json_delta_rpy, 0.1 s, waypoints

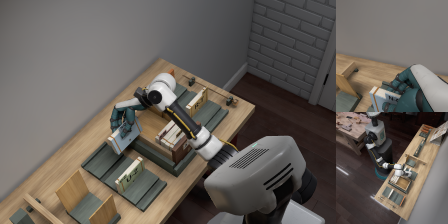R 578 -179 1051, -11 66 -75, 99 9 -7, 14, tips 16 31 124, 21 61 125, 3 59 126, -12 56 122, -28 56 110. Base. Camera -86 311 2123, 42 -47 -78, -79 -61 -6

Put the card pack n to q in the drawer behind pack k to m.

{"arm": {"position": {"x": -30.0, "y": -95.0, "z": -11.6}, "rotation": {"roll": 0.0, "pitch": 2.5, "yaw": 0.4}, "grip": 0.00, "thumb": {"thumb_x": 0.7, "thumb_y": 26.9, "thumb_z": -10.6}, "index": {"index_x": -0.8, "index_y": -14.8, "index_z": -5.3}, "middle": {"middle_x": 0.8, "middle_y": -9.0, "middle_z": -4.0}, "ring": {"ring_x": 0.5, "ring_y": -4.1, "ring_z": -1.7}, "little": {"little_x": 0.1, "little_y": 0.0, "little_z": 0.0}}, "base": {"forward": 0.3, "left": 0.2, "turn_left": 0.0}}
